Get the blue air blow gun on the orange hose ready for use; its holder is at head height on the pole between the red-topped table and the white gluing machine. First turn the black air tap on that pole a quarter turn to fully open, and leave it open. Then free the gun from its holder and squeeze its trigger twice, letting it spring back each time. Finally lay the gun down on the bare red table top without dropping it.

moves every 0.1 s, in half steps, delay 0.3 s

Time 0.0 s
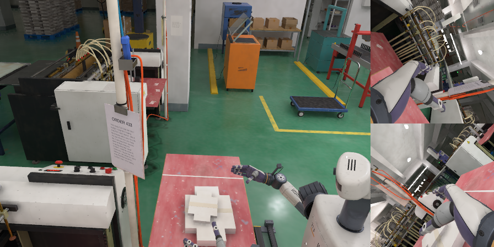C528 R577737555416488448449487585096t515488623i521606624m504606625r487607622l472604602e677771497 L517699424447483583584482550096t515512623i521394624m504394625r487393622l472396602e577762342

hold
R500498500 L500498500
R500492500e500492500 L500490500e500492500
R500482500e500482500 L500482500e500482500
R500474500e499472499 L500474500e501472499
R500466500e499464499 L500466500e501464499
R500458500e500458500 L500456500e500458500
R500450500e503454503 L500450500e496454504
R500446500e503454506 L500446500e493454504
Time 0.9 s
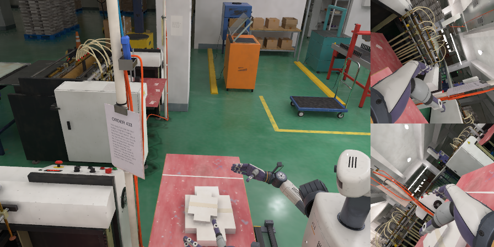C528 R577734555416488448449487585096t515488623i521606624m504606625r487607622l472604602e677767497 L517696424447483583584482550096t515512623i521394624m504394625r487393622l472396602e577759342

R500452500e501456501 L500454500e496456501
R500456500e501458501 L500456500e499458501
R500460500e500460500 L500462500e501460499
R500460500e500460500 L500460500e501460499
R500460500e500460500 L500460500e500460500
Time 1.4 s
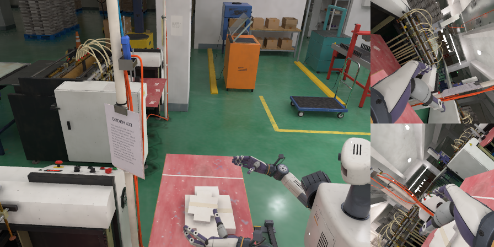C528 R577720555416488448449487585096t515488623i521606624m504606625r487607622l472604602e678755497 L517683424447483583584482551096t515512623i521394624m504394625r487393622l472396602e576747343

R500460500e500460500 L500458500e500458500
R500460500e499460499 L500460500e501460499
R500458500e500458500 L500460500e500458500
R500460500e500458500 L500460500e500460500
R500462500e499460499 L500460500e501460499
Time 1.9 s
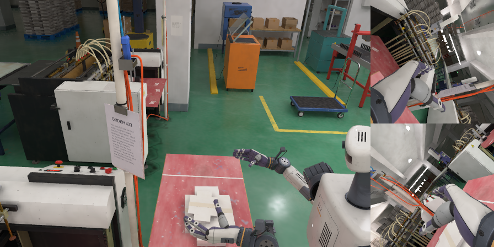C528 R577709555416488448449487585096t515488623i521606624m504606625r487607622l472604602e678744498 L517671424447483583584482551096t515512623i521394624m504394625r487393622l472396602e576736343

R500458500e499458499 L500458500e500458500
R500458500e500458500 L500460500e501460499
R500456500e500458500 L500458500e500458500
R500458500e500458500 L500458500e500458500
R500456500e500456500 L500456500e499456501
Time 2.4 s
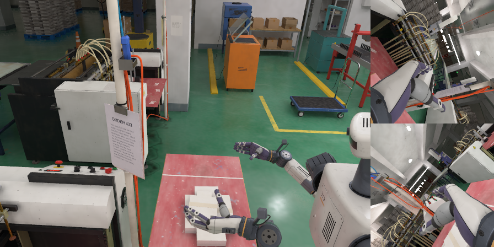C528 R577698555416488448449487585096t515488623i521606624m504606625r487607622l472604602e678733497 L517661424447483583584482551096t515512623i521394624m504394625r487393622l472396602e576725343

R500458500e500458500 L500458500e500458500
R500460500e500458500 L500458500e500460500
R500462500e500460497 L500460500e501460499
R500460500e499458499 L500460500e501458499
R500458500e500458500 L500460500e500458500
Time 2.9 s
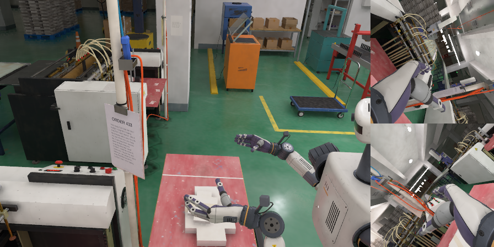C528 R577687555416488448449487585096t515488623i521606624m504606625r487607622l472604602e678722498 L517649424447483583584482551096t515512623i521394624m504394625r487393622l472396602e576713343

R500456500e500458500 L500458500e500458500
R500456500e500458500 L500456500e500458500
R500460500e500458497 L500460500e503460500
R500468500e497460494 L500468500e507462496
R500476500e497468494 L500476500e508470494
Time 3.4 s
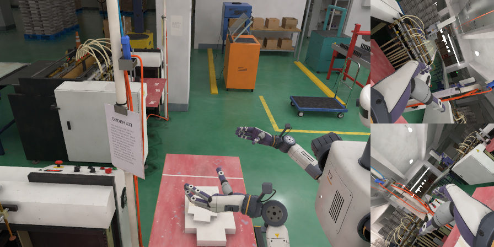C528 R577677555416488448449487585096t515488623i521606624m504606625r487607622l472604602e678711498 L517639424447483583584482551096t515512623i521394624m504394625r487393622l472396602e576702343

R500486500e499480496 L500484500e504482499
R500494500 Le500494500
hold
L500498500
hold
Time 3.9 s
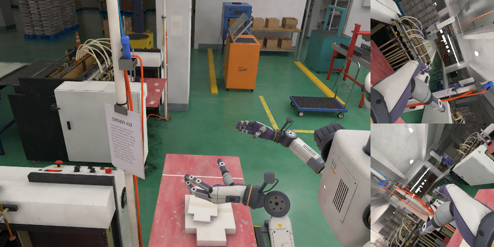C528 R577668555416488448449487585096t515488623i521606624m504606625r487607622l472604602e677701497 L517630424447483583584482550096t515512623i521394624m504394625r487393622l472396602e577693342

hold
hold
B500496501
B500490504
B500483507
B500476509
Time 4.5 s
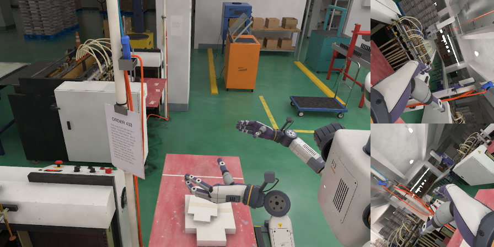C528 R577668555416488448449487585096t515488623i521606624m504606625r487607622l472604602e677701497 L517630424447483583584482551096t515512623i521394624m504394625r487393622l472396602e577693342

B500468511
B499462513
B499456516
B499450518
B497445519
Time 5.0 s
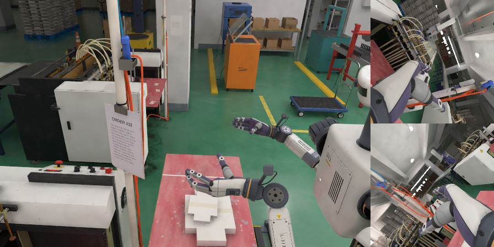C528 R574668565417488445446487583096t515488623i521606624m504606625r487607622l472604602e676701508 L517630432444483581583482553096t515512623i521394624m504394625r487393622l472396602e580693350

B496441521
B495437523
B494434524
B493431525
B491430525
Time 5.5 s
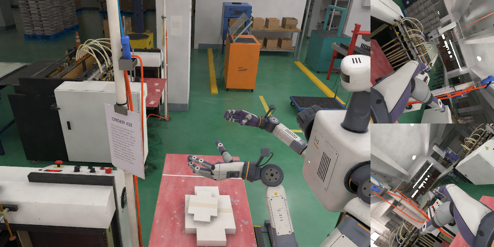C528 R565668588422488439440487579096t515488623i521606624m504606625r487607622l472604602e671701537 L519630451438483577579482559096t515512623i521394624m504394625r487393622l472396602e586693373

B489428526
B487428526
B486430526
B486431525
B485433524
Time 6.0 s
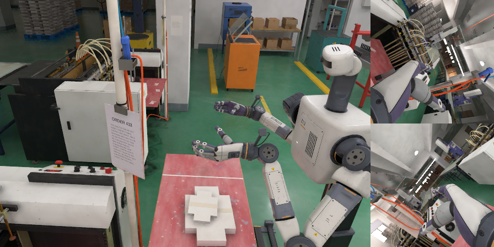C528 R555668618428488432433487573096t515488623i521606624m504606625r487607622l472604602e665701576 L522630477431483571573482566096t515512623i521394624m504394625r487393622l472396602e596693405

B484436523
B484440523
B484445521
B484448520
B485454518
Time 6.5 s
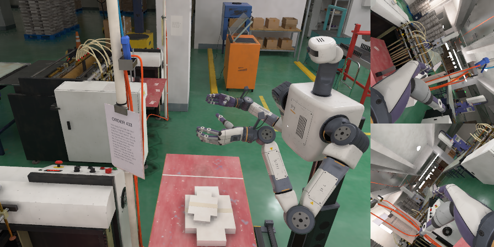C528 R546668646434488425427487567096t515488623i521606624m504606625r487607622l472604602e659701615 L526630503425484564566482573096t515512623i521394624m504394625r487393622l472396602e606693438

B486460515
B488466513
B490472511
B492478508
B494485506
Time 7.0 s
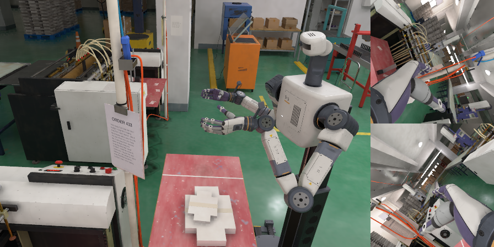C528 R540668665440488421422487562096t515488623i521606624m504606625r487607622l472604602e654701643 L530630521421484559561482577096t515512623i521394624m504394625r487393622l472396602e614693463

B497493503
hold
hold
hold
hold
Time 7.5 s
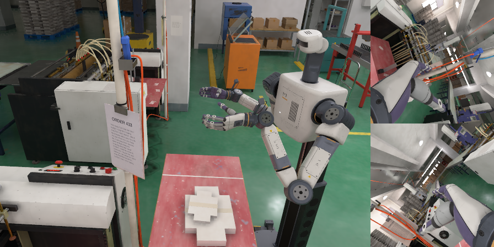C528 R538668672441488420421487560096t515488623i521606624m504606625r487607622l472604602e652701654 L531630527420484557559482578096t515512623i521394624m504394625r487393622l472396602e617693473

hold
hold
Rt515509502i501506498m500502500
Rt545536498i502518491m500514497r499507498l499501499
Rt559566481i504527484m500523494r498516493l497504498
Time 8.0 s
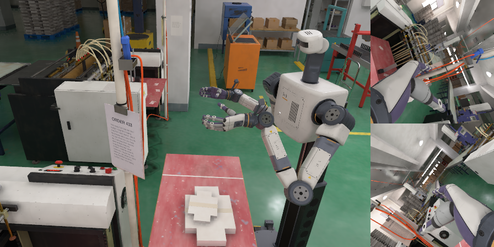C528 R538668671441488420421487560096t515488623i521606624m504606625r487607622l472604602e652701654 L531630526420483557559482578096t515512623i521394624m504394625r487393622l472396602e617693473

Rt541586461i504530477m500535485r496530483l493511492
Rt501581454i503519483m501528484l490519483
Rt479553469i502510490m501521484r497520484l492513488
Rt481523487m500509492
Rt494503500i498494505m500498502r499505495
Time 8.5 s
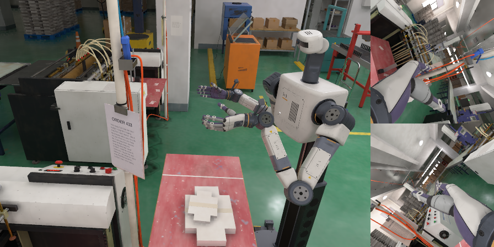C528 R538668671441488420421487560057t581565597i525635606m504638615r485631610l467611598e652701654 L531630526420483557559482578096t515512623i521394624m504394625r487393622l472396602e617693473

Rt496489508i491467521m499465520r500483512l499495504
Rt490474512i490434525m500415511r504431519l504463516
Rt478462508i494427513m501405474r507402486l513429499
Rt467455496i500446500m502434450r507422452l516429467
Rt475468493i502474496r504465454l506460457
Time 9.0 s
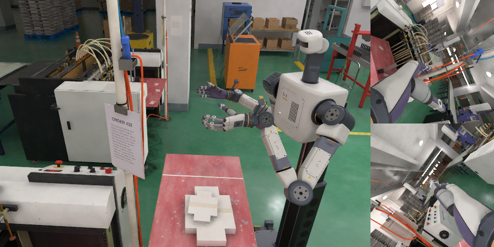C528 R538668671441488420421487560013t557595583i520616619m504629620r483632608l461615594e652701654 L531630526420483557559482578096t515512623i521394624m504394625r487393622l472396602e617693473

Ri501492498l505490473
Ri500496499m501499496r500499494l503500492
R497500500t497497498i500496499r500501495l501500495
R477498494496498499500t498498499i500498499m500500499
R453496488489496497500
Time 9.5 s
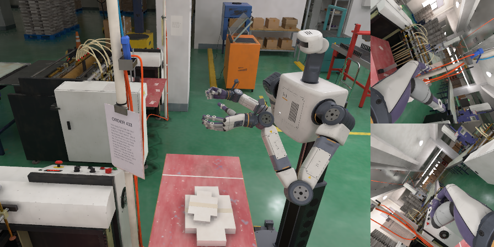C528 R538668671441488420421487560000t524547582i517551625m506544576r490539571l477539565e652701654 L531630526420483557559482578096t515512623i521394624m504394625r487393622l472396602e617693473

R425494479482494496500
R404492472477494494500
R392488467477492492500i500502501
R392484464477492492500e418484551
R397480460482492493500e417480547
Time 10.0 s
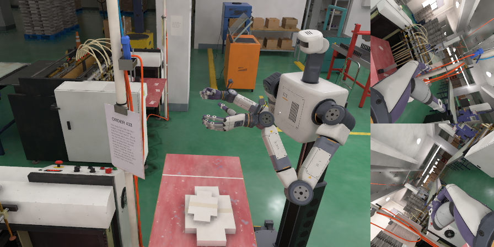C528 R526666668444481419419494558000t521544580i518546624m506544574r490540566l478539560e646702658 L531630526420483557559482578096t515512623i521394624m504394625r487393622l472396602e617693473

R399474454483490494500e411478542
R402470448486490494500
R406468444491490494500
R411462440496490496500
R413458437496490496500
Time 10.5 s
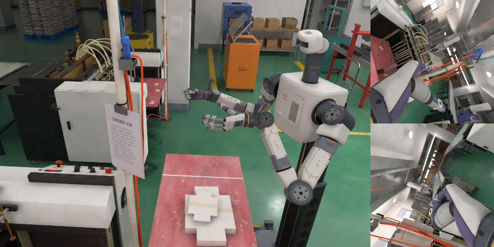C528 R498660657450470419414509550000t521544580i518548625m506544574r490540566l478539560e623699669 L531630526420483557559482578096t515512623i521394624m504394625r487393622l472396602e617693473

R420454435497492497500
R425450431501492499500
R429448427506492500500e412438515
R433444425507494501500e415436509
R437442424509496503500e419436502
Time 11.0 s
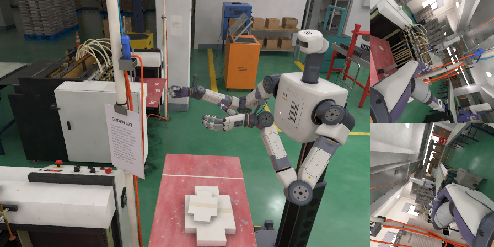C528 R475649640457467416410513541000t521544580i518548625m506544574r490540566l478539560e599690675 L531630526419483557559482578096t515512623i521394624m504394625r487393622l472396602e617693473

R440440424510496504500e419434493
R444438423511496506500e422432488
R449436421511498506500e426432481
R451432421514500508500e429436472
R454432421516502510500e432444461
